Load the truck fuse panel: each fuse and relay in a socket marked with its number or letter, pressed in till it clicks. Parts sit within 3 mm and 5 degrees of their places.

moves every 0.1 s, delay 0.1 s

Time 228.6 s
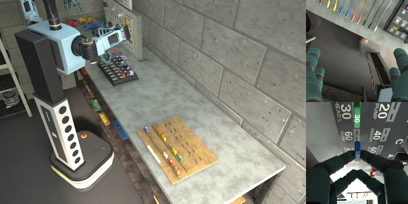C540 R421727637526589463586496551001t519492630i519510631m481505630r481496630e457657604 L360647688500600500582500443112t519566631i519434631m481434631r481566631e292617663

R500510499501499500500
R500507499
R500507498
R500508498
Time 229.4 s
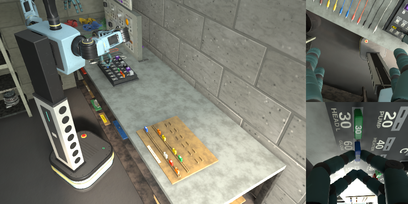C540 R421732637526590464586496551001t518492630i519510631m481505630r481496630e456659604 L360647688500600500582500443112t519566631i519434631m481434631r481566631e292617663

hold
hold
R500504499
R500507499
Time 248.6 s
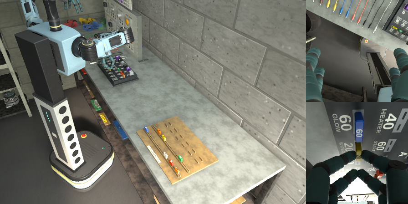C540 R426733628527589463586495550007t518491630i519514630m481508631r481494631e463658598 L360647688500600500582500443112t519566631i519434631m481434631r481566631e293618663

Rt500492501i500507500r500490500
Rt500495501i500503501
Ri500498501m500503500
R500497499
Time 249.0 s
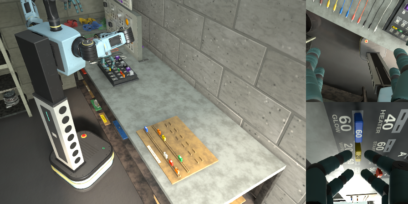C540 R426732628527589463586495550019t519484631i519520631m481515631r481485631e463658598 L360647688500600500582500443112t519566631i519434631m481434631r481566631e292618663

R500492499
R500485499t500499500
R500478498e502487498
R501476498e502484497
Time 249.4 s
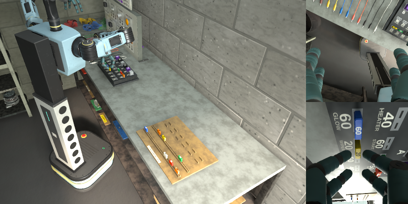C540 R426729628527589463586495550017t519484631i519516631m481516631r481484631e464656598 L360647688500600500582500443112t519566631i519434631m481434631r481566631e292618663

R501478498e501487498
R501484499
hold
R500496499
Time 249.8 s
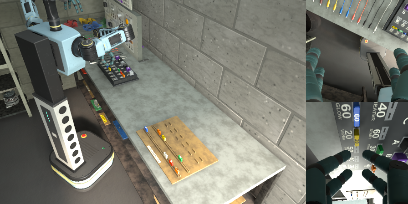C540 R426723628527589463586495550017t519483631i519516631m481516631r481484631e464652597 L360647688500600500582500443112t519566631i519434631m481434631r481566631e292618663

R500499498
hold
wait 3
R501500497
hold
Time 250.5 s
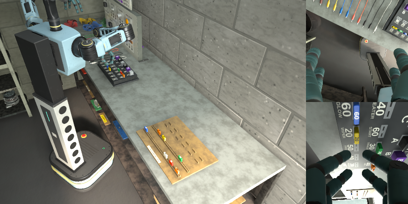C540 R426722628527589463586495550017t519483631i519516631m481516631r481484631e464652597 L360647688500600500582500443112t519566631i519434631m481434631r481566631e292618663

hold
hold
hold
B497499501
B488494504
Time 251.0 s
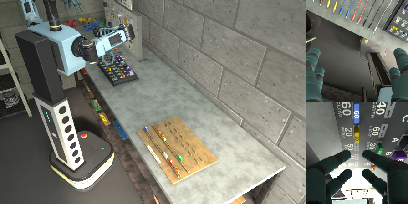C540 R426722628527589463586495550017t519483631i519516631m481516631r481484631e464652597 L360647688500600500582500443112t519566631i519434631m481434631r481566631e292618663

B474487509
B461481514
B452477518
B448475519
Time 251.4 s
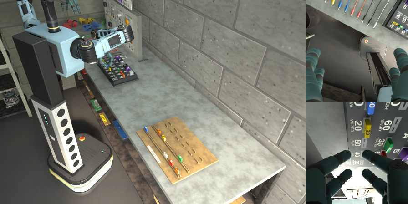C540 R422722617528589464585495553017t519483631i519516631m481516631r481484631e461652584 L354647675500600500584500446112t519566631i519434631m481434631r481566631e286618643

B451476518
B458480515
R502502504 B470486511
B484493505
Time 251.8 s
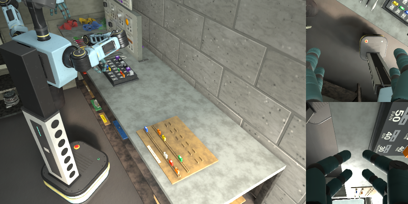C540 R416722596530589466582495557017t519483631i519516631m481516631r481484631e456652569 L345646651500600500587500450112t519566631i519434631m481434631r481566631e280618621

hold
hold
hold
hold
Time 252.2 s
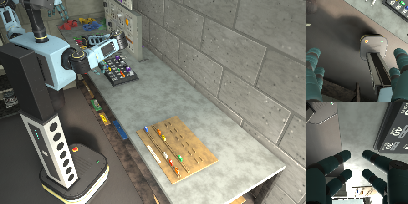C540 R416723596530589465582495558017t519483631i519516631m481516631r481484631e456652568 L345647650500600500587500450112t519566631i519434631m481434631r481566631e280618619

hold
hold
hold
hold
